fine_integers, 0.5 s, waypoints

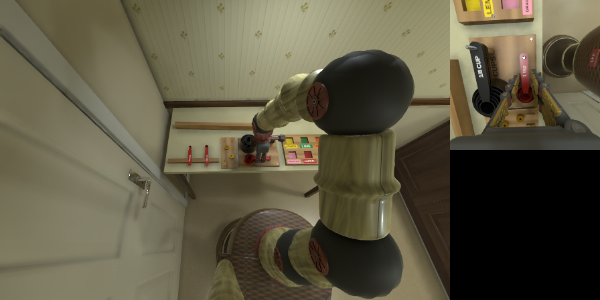R 439 65 59, 0 -12 -99, -99 -10 1, 28. Camera 40 199 866, 46 4 -89, 10 -100 0
43912,6463,5852,22684,-20442,1213,2836

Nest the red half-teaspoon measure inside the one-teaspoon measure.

43920,7970,10003,21778,-21377,1194,2838
